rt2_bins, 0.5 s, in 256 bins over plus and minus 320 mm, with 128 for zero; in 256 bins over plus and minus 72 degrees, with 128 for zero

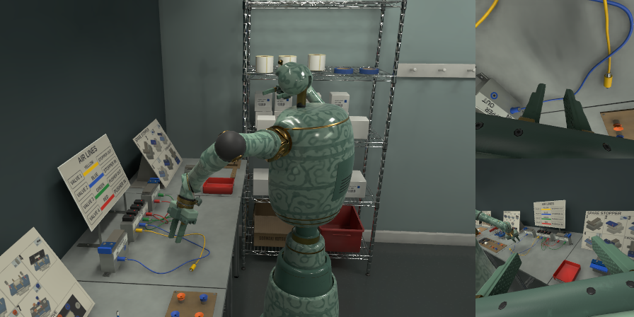R 382 -312 457, 37 91 -17, 93 -37 1, 110. L 254 561 85, 12 35 -93, -99 15 -8, 30. Base. Camera -652 1444 834, 55 -77 -34, -81 -58 0

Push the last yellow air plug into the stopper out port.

0 128 128 128 128 128 128 0 93 133 120 134 134 172 186 128 128 128
